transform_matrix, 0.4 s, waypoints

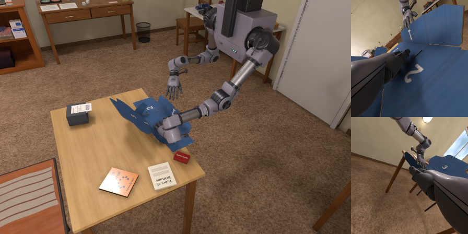R 307 -184 772, 3 26 -97, 57 79 23, 30, tips 55 104 74, 30 143 97, 5 153 102, -20 145 98, -44 122 86. L 531 107 722, -2 -24 -97, 17 96 -24, 31, tips 55 -104 74, 30 -144 96, 5 -155 100, -20 -145 98, -44 -122 85. Base. Camera 970 992 1702, -38 -67 -64, -88 47 2
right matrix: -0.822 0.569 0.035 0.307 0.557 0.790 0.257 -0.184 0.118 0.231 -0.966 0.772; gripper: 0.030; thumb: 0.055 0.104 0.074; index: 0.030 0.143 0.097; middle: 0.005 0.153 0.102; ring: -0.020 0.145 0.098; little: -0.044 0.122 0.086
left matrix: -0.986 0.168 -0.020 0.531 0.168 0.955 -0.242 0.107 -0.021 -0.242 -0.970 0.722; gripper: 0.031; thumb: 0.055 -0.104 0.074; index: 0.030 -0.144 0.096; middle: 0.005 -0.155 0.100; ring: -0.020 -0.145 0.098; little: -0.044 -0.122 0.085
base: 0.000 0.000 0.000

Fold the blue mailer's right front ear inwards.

right matrix: -0.826 0.562 -0.041 0.325 0.530 0.799 0.283 -0.235 0.192 0.212 -0.958 0.751; thumb: 0.056 0.104 0.074; ring: -0.020 0.145 0.097; little: -0.045 0.123 0.083
left matrix: -0.986 0.164 -0.031 0.524 0.167 0.974 -0.155 0.115 0.005 -0.158 -0.987 0.706; gripper: 0.015; thumb: 0.055 -0.103 0.074; index: 0.029 -0.134 0.106; middle: 0.005 -0.133 0.119; ring: -0.018 -0.133 0.109
